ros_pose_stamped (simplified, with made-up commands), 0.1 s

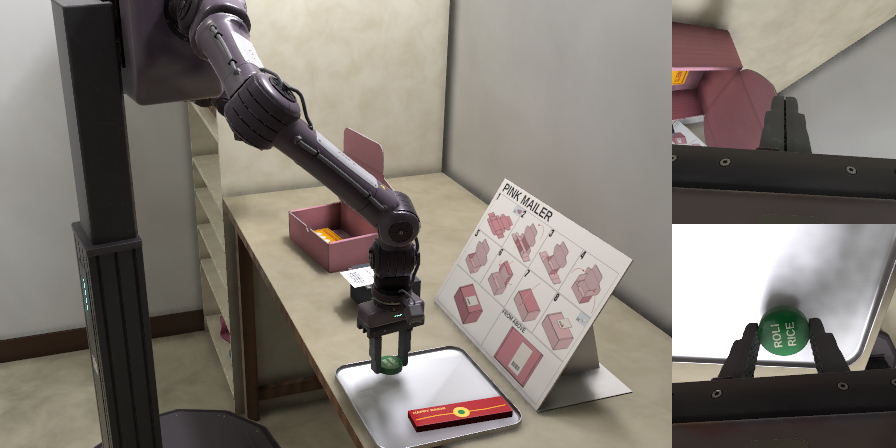R 255 -551 40, 0 1 -100, -100 1 0, 44. L 439 235 193, 68 -43 -59, 72 54 44, 0. Base. Camera -399 -1618 827, 42 82 -38, 89 -46 0
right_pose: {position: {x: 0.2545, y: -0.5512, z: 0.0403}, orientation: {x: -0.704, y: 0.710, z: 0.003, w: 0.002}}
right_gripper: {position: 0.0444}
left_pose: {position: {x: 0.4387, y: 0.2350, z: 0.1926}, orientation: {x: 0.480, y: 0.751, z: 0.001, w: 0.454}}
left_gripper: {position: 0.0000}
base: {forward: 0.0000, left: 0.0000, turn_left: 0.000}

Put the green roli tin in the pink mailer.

right_pose: {position: {x: 0.2549, y: -0.5498, z: 0.0593}, orientation: {x: -0.704, y: 0.710, z: 0.004, w: 0.002}}
right_gripper: {position: 0.0347}
left_pose: {position: {x: 0.4387, y: 0.2353, z: 0.1926}, orientation: {x: 0.480, y: 0.751, z: 0.001, w: 0.454}}
left_gripper: {position: 0.0049}
base: {forward: 0.0000, left: 0.0001, turn_left: 0.000}
